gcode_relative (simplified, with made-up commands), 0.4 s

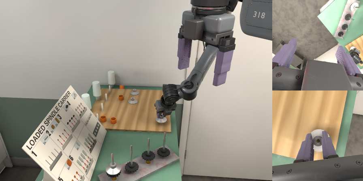R 126 -449 66, -15 -48 -87, -95 31 0, 22. L 392 -3 538, 0 0 -100, 0 -100 0, 94. Base. Camera 757 310 738, -47 -74 -47, -84 54 -1

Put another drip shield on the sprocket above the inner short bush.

T1 G91 G1 X44.4 Y27.8 Z45.2 A0.0 B-0.3 C4.7 S11.9
